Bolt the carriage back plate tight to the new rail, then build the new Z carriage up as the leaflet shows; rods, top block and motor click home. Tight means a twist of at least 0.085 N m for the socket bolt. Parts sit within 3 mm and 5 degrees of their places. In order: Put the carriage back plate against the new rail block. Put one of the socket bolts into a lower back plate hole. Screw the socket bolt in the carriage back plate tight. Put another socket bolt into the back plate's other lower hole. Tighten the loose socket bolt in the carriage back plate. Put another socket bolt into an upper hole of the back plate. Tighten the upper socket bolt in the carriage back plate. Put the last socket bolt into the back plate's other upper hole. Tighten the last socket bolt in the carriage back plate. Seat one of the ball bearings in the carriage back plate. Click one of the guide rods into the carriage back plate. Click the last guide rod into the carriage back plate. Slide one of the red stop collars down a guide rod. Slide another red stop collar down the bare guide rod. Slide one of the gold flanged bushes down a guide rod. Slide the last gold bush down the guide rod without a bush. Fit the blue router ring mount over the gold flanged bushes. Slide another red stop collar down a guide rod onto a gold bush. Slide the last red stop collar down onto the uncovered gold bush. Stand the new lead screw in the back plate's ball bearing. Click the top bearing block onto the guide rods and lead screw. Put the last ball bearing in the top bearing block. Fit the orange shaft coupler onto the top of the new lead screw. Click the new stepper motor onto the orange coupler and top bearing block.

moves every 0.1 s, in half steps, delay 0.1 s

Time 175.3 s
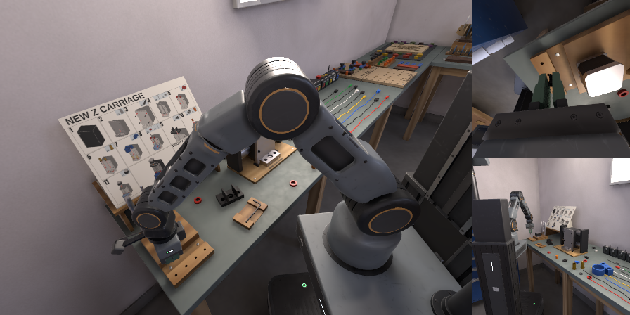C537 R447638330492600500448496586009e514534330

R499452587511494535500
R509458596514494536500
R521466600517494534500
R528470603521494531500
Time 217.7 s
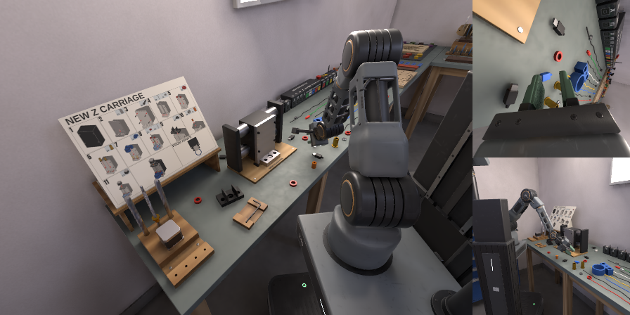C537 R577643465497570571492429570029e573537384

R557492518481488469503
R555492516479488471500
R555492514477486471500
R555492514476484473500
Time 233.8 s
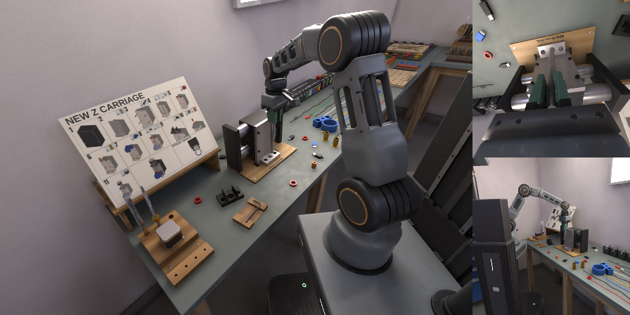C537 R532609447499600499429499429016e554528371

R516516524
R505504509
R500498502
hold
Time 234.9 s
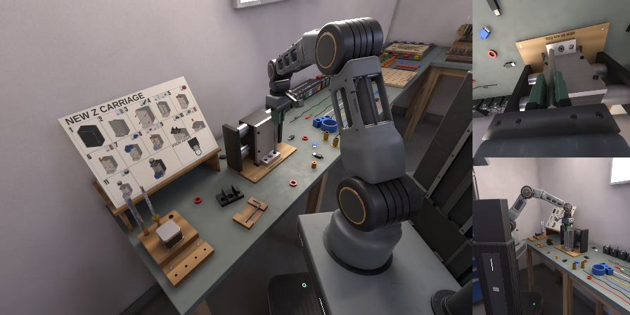C537 R534611450499600500429499429016e554529374

hold
R500500502
R499504504500498498500
R497506505
R496508503
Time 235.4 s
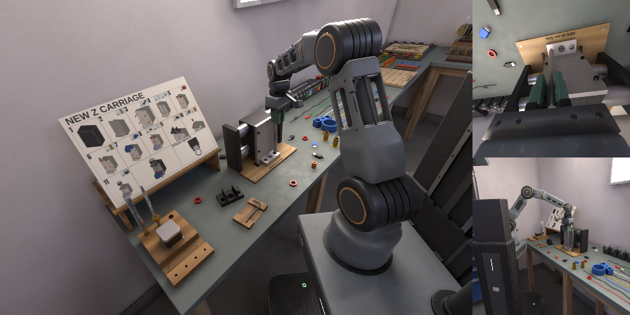C537 R533612451500600500430500429016e554530375

R498510500
R500510500
R500508500
R500504500
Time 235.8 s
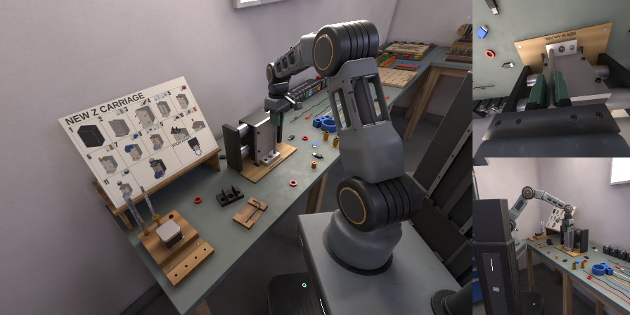C537 R533614451500600499430499429016e554531376

hold
hold
R500510500
R500522500
R500524500
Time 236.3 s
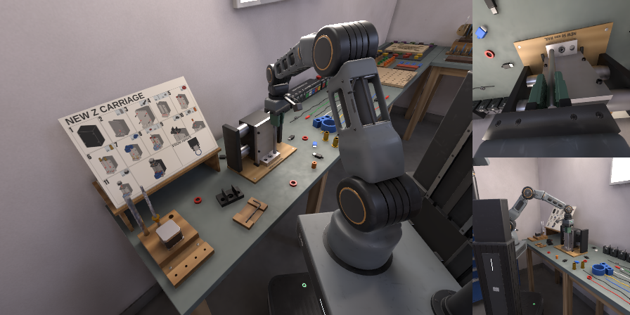C537 R533616451500600499430500429016e553531377

R500524500
R500528500
R500532500
R500532500
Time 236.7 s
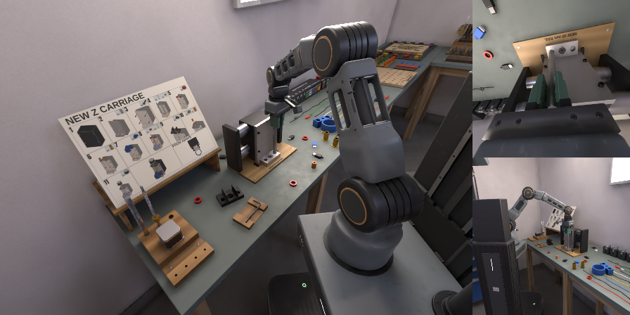C537 R533617451500600500430500429016e553531377

hold
hold
R500520500
R500506500
R500498500
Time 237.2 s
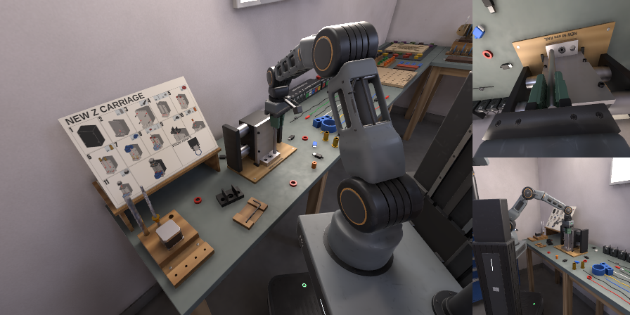C537 R533617451499600500430500428016e554531377

R500492500
hold
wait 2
R500494500
R500498500498500498510
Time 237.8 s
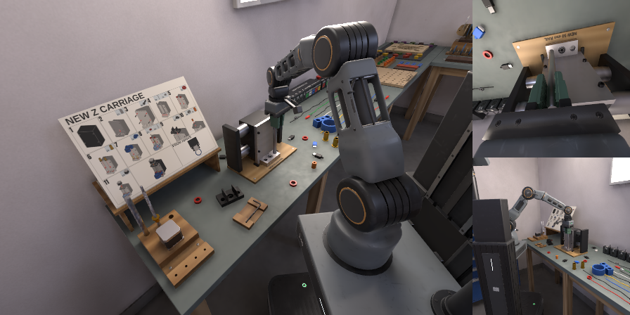C537 R533617451499600500430500429016e554531376

R500498500498500498508
hold
hold
R502498500
R502474500
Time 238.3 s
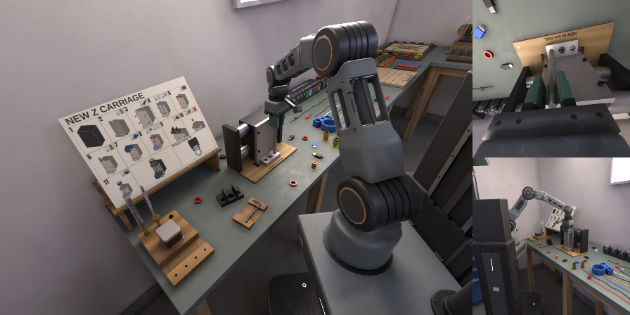C537 R533616451500600499430499429024e554531377

R500446498
R493438491
R481448483
R456466462
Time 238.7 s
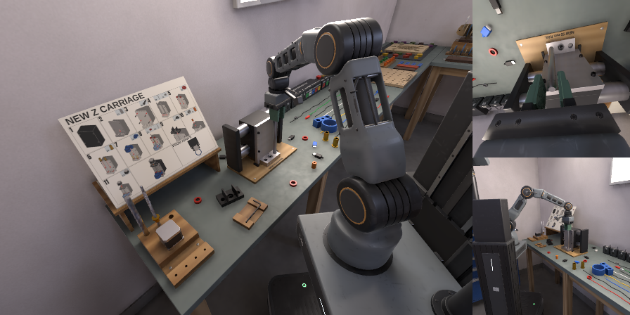C537 R533607450500600499430500429024e554529374

R432480440
R418490428
R416494426
R414496426
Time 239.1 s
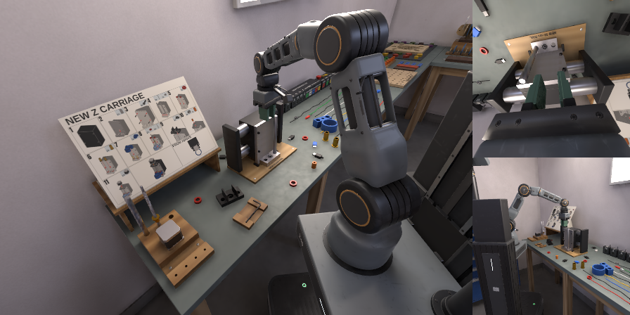C537 R518602438500600499430500429024e550524364

R414496424
R416498424
R416498426
R416498426
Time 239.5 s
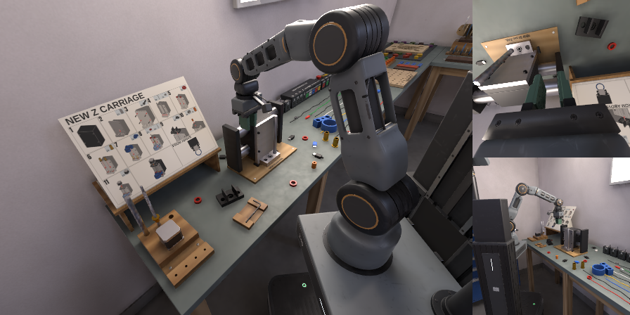C537 R502601424501600500430500429024e547523358

R418498424500500502503
R419496421
R419492421
R418490424
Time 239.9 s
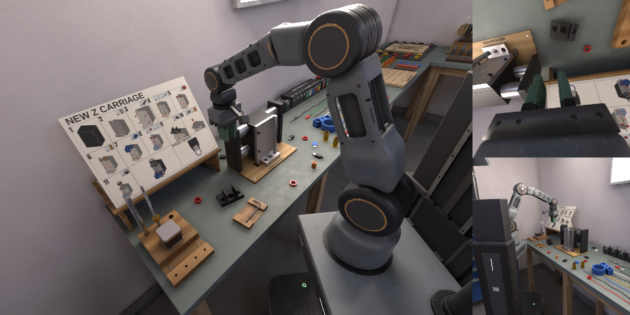C537 R482601406500600500430500429024e541522352

R418488424
R418490426
R416492426
R414496426
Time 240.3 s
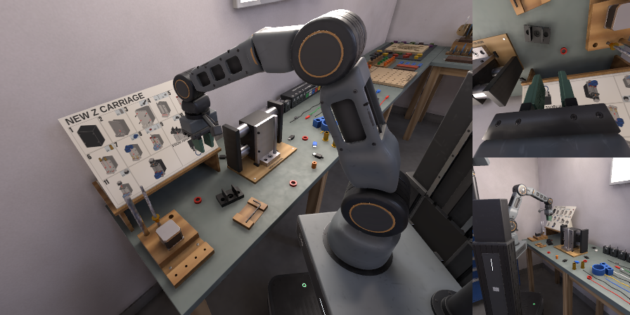C537 R464598390500600500430500429027e533524348

R414498426
R414502428
R414506430
R412512430
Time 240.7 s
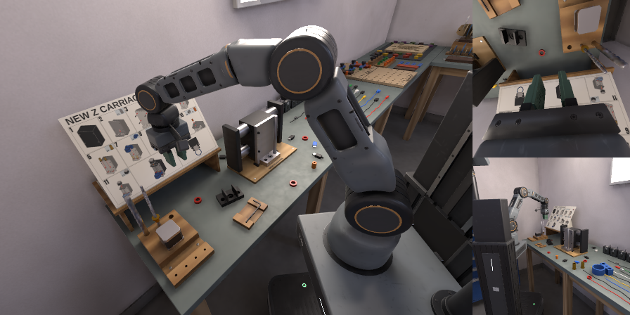C537 R448598376500600500430501429027e525528346

R412514430
R412518430
R417524434
R436530449
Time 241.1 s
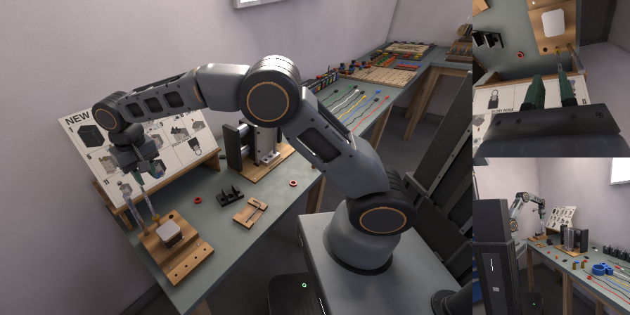C537 R427601360501600500430501429027e508542342

R456530466
R477518483
hold
hold
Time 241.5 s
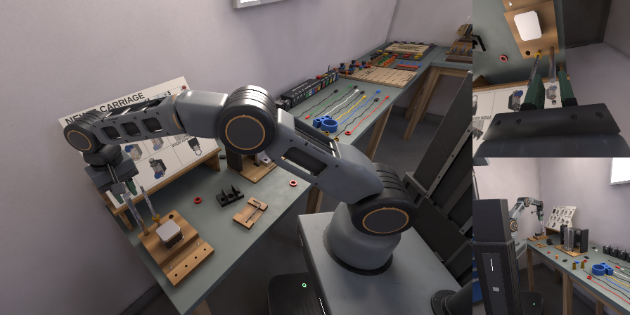C537 R419606353500600500430501429027e503548340

hold
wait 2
R500500502
hold
hold
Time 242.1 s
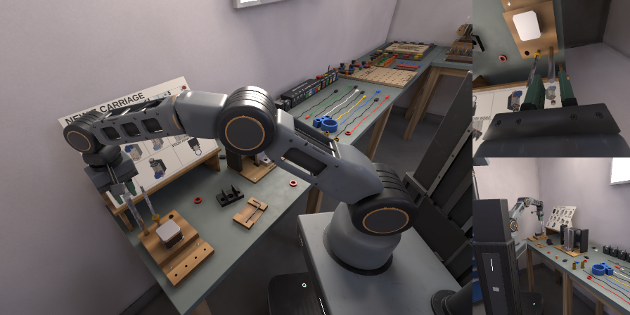C537 R419606354500600500430500429027e503548340

hold
R500528502
R499556504
R497570505
R498562502
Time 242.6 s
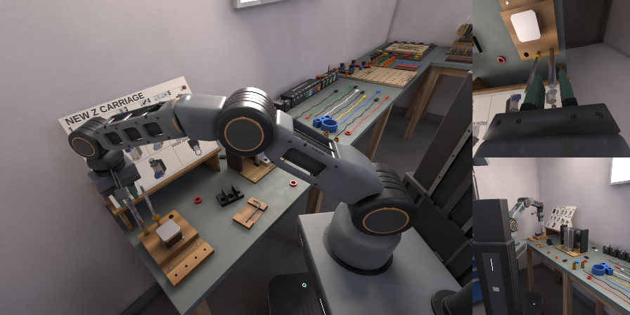C537 R419612354500600500430500429027e502549341

R500540500
hold
hold
R500498500500500500473
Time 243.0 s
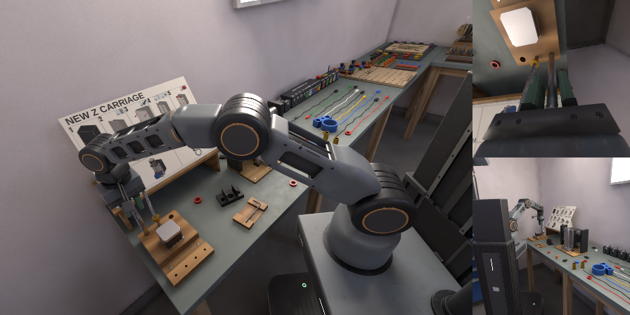C537 R419621354500600500430500429027e501552341

hold
R500500500
hold
hold
hold
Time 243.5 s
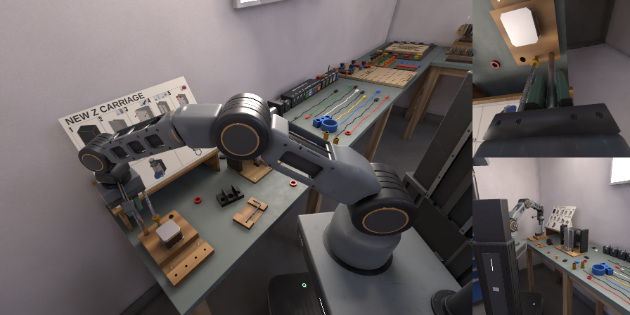C537 R419621354500600500430500429016e501552341

hold
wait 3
R500472500
R504442499
R516420498
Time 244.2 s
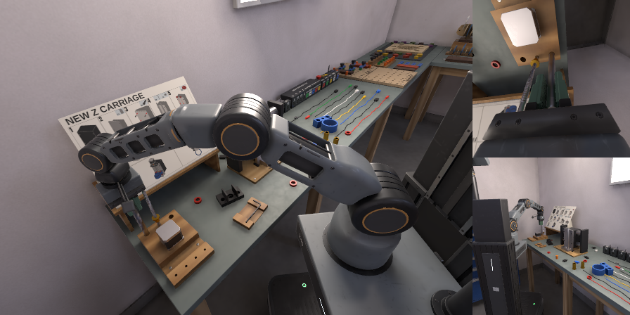C537 R419619354500600500430501429016e501551341

R532416499
R556422508
R578432520
R591452539
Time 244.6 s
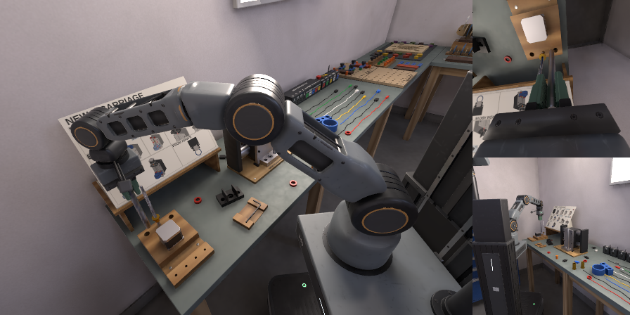C537 R425603354500600500430500429016e508541340

R593468553
R591484563
R589492569
R588500574
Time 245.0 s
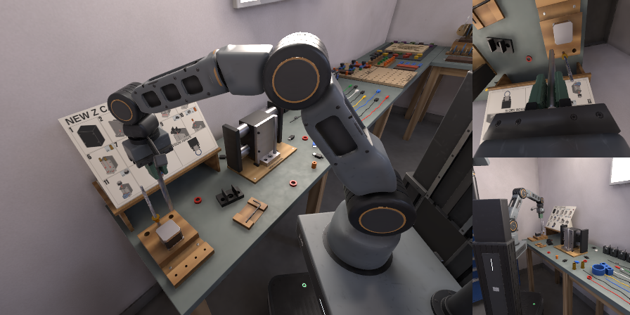C537 R445596364500600500430500429016e525528342

R584504576
R584506576
R582508576
R582510576
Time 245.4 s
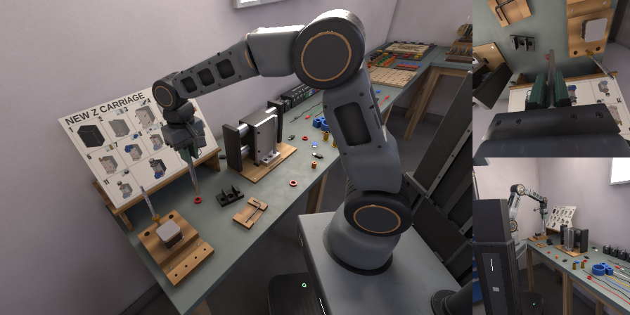C537 R463596380500600500430500429016e537522345

R582512576
R582512576
R584514576
R584514574
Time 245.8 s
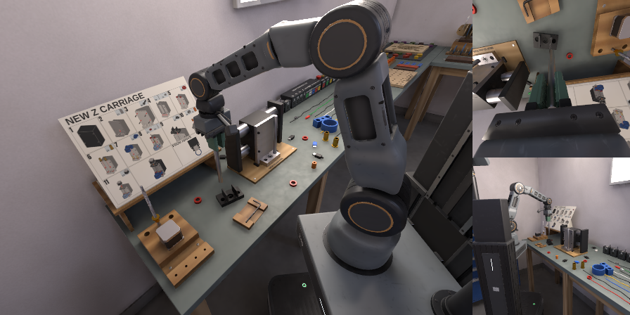C537 R481599395500600500430500429016e544520347

R584514574
R581514577
R579514581
R577514583
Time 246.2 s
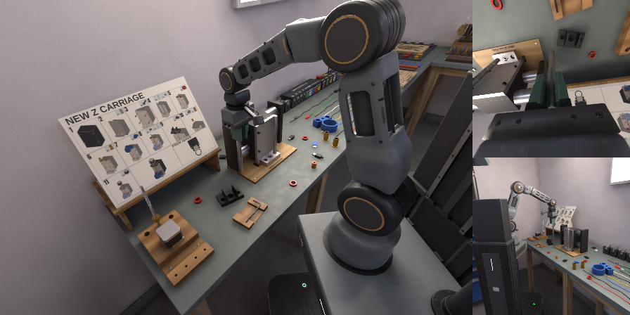C537 R500603413499600499430499429016e550520353

R574516586
R570516586
R568520585502500498500
R553524567
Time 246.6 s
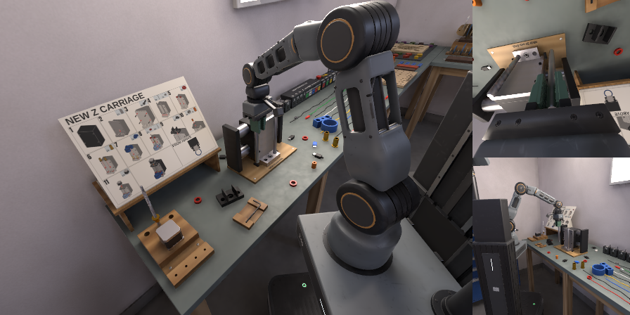C537 R516606431500600499430499429016e551523362

R536526547
R516518526
R505506509
hold
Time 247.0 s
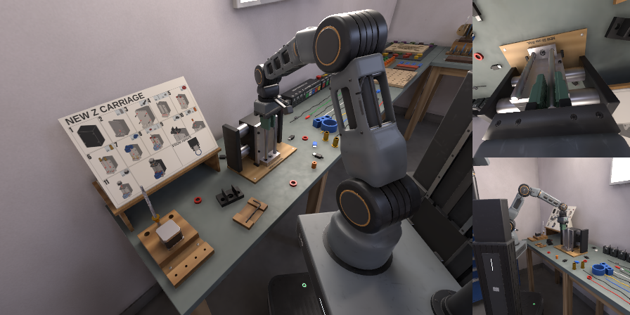C537 R523611439500600500430500429016e551526367

hold
hold
hold
R498500500
R496504501
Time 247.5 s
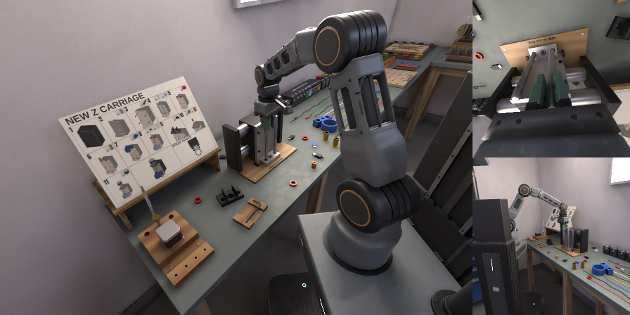C537 R523611439500600500430500429016e551526367

R496508501498502500500
R496510501
R498510500
R498508500
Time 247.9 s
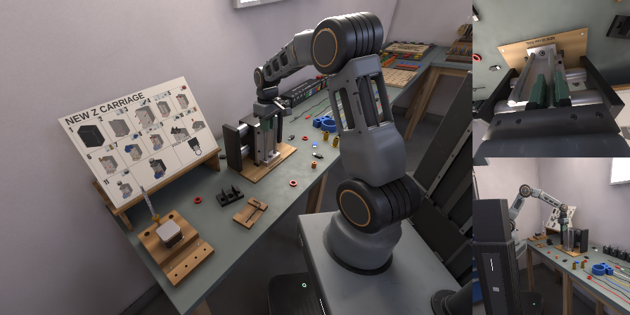C537 R522613439500600499429500429016e551527369

R500508500
R500506500
hold
hold
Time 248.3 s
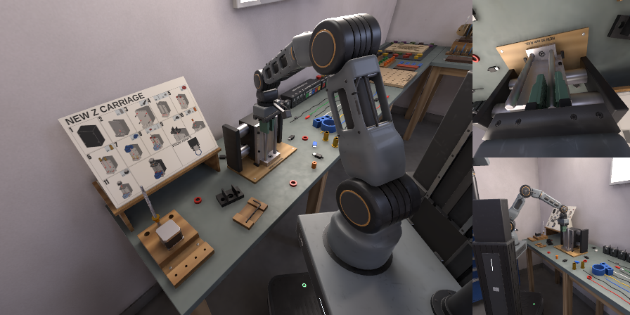C537 R522615439500600499429500429016e550527369

R500500500
R500512500
R500522500
R500522500
R500522500
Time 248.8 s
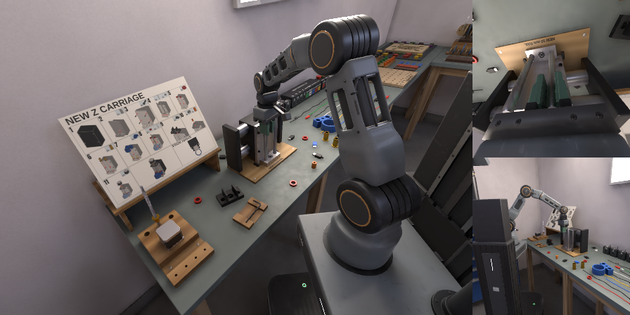C537 R522617439500600499429500429016e550528370

R498528500
R498532500
hold
R500532500
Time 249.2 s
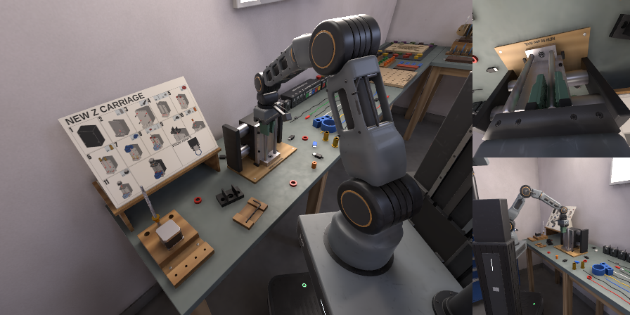C537 R522617439499600500429500429016e550528370

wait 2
R500520500
R500508500
R500500500
R500494500
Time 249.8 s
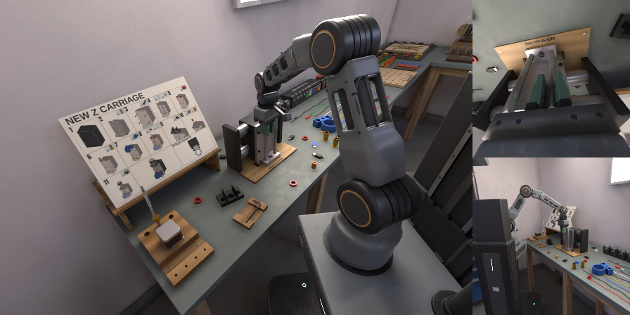C537 R522617439499600500429500429016e550528370

hold
R500492500
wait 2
R500496500
R500500500498500498510
R500500500498500498508
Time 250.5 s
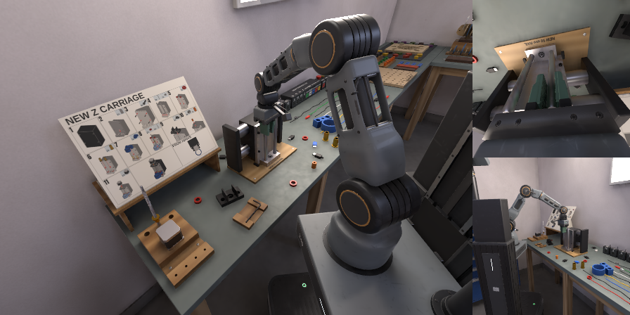C537 R522617439500600500429500429016e550527370

hold
hold
R500498498
R500474498
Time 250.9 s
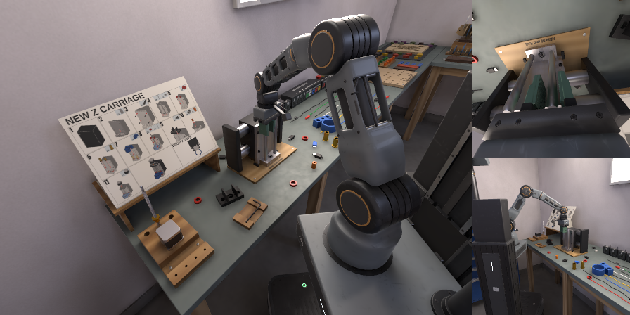C537 R522617439500600499429499429024e550528370

R500448498
R497438494
R490446485500500500504
R466468465500498502500
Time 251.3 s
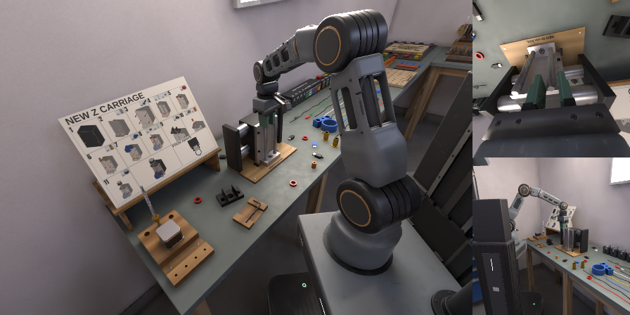C537 R521606438500600499429500429024e551525365

R445490442502498502507
R429510430502498502500
R424522427503496504510
R424534429503496506500
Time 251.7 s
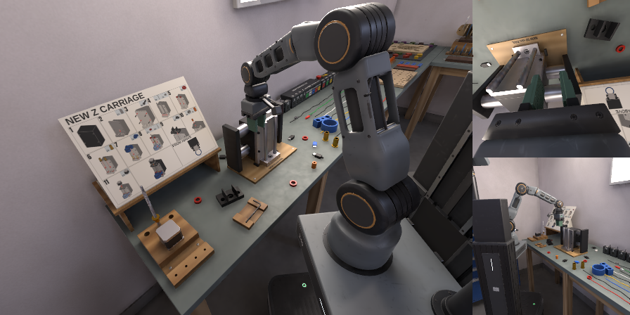C537 R509606427499600501430500428034e550522360

R425544433503496506500
R426556440503496504500
R427564446503496504505
R428568450503496506500
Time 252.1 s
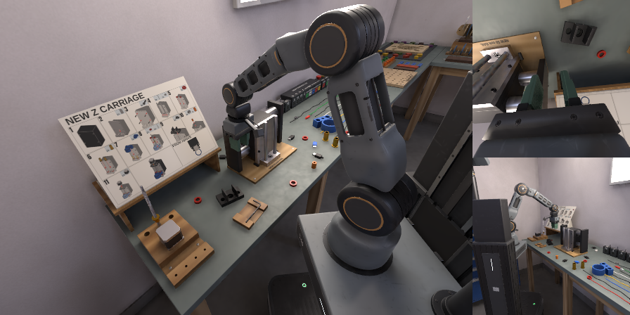C537 R491617412496600504433500426039e542523356

R426568455503496506500
R419564460505496505500
R413560463505496505500
R414560465503496506500
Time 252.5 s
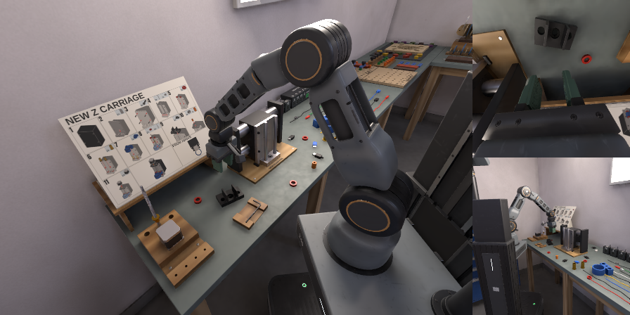C537 R475631403493600507435500424039e531529358

R418564466503496506500
R422568465503496504500
R428568465503496504500
R443562472
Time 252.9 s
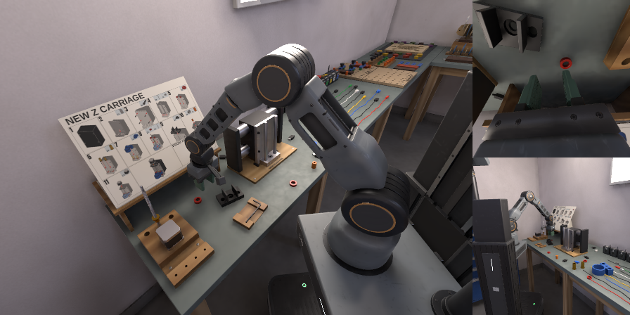C537 R458645395490599508437500422039e518539359

R463552483
R485530492
R495510497
R500500500
